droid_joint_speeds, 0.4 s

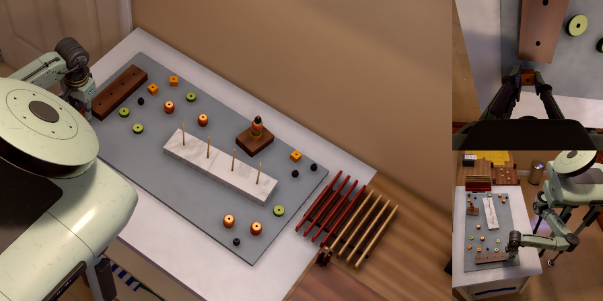R joints -110 97 79 121 -101 -96 -20, 495 306 57, 0 0 -100, 13 -99 0, 23. Torso joints 592. Base. Camera -278 -679 1649, 48 30 -82, 60 -80 6

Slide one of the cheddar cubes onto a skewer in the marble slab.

[0.26, 0.23, -0.30, 0.07, -0.37, -0.10, -0.41, 0.83, 0.002, 0.000, 0.000, 0.000]
